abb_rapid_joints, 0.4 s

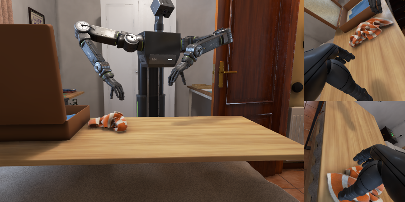R joints 37 111 -92 135 64 -5 -5, 251 -348 923, 0 0 -100, 79 61 0, 72, tips 13 -2 105, 18 82 106, 3 83 105, -10 83 102, -23 80 90. L joints 97 22 -111 102 99 -34 -9, 448 -59 1011, 0 0 -100, -11 99 0, 81, tips 13 10 103, 17 -85 105, 3 -90 105, -11 -91 102, -23 -86 87. Torso joints 794. Base. Camera 1439 -585 1090, -92 35 -15, 36 93 0
T_ROB_R: MoveAbsJ [37.3,111.3,-91.9,135.1,64.2,-5.0,-4.7], vmax, fine, tool0;
T_ROB_R: g_MoveTo 71.6;
T_ROB_R: Set_thumb [12.7,-1.6,105.0];
T_ROB_R: Set_index [17.6,82.4,105.7];
T_ROB_R: Set_middle [3.4,82.8,105.3];
T_ROB_R: Set_ring [-10.3,82.5,102.4];
T_ROB_R: Set_little [-22.8,80.3,89.6];
T_ROB_L: MoveAbsJ [97.0,22.5,-111.4,102.2,98.7,-33.6,-9.3], vmax, fine, tool0;
T_ROB_L: g_MoveTo 80.6;
T_ROB_L: Set_thumb [12.6,10.3,103.3];
T_ROB_L: Set_index [17.2,-85.4,105.4];
T_ROB_L: Set_middle [3.1,-89.5,105.3];
T_ROB_L: Set_ring [-10.8,-90.5,102.4];
T_ROB_L: Set_little [-23.0,-85.9,86.8];
Set_torso [793.9];
Set_base [0.0,0.0,0.0];

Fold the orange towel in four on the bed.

T_ROB_R: MoveAbsJ [22.8,106.0,-79.0,131.3,70.9,-3.9,-13.8], vmax, fine, tool0;
T_ROB_R: g_MoveTo 65.7;
T_ROB_R: Set_thumb [12.7,1.6,104.4];
T_ROB_R: Set_index [17.6,77.8,105.0];
T_ROB_R: Set_middle [3.4,76.5,105.4];
T_ROB_R: Set_ring [-10.3,76.6,102.4];
T_ROB_R: Set_little [-22.9,77.0,91.2];
T_ROB_L: Set_thumb [12.7,9.6,103.6];
T_ROB_L: Set_index [17.4,-89.2,103.9];
T_ROB_L: Set_ring [-10.8,-90.0,102.5];
T_ROB_L: Set_little [-23.3,-87.9,86.4];
Set_base [-0.1,0.1,0.0];
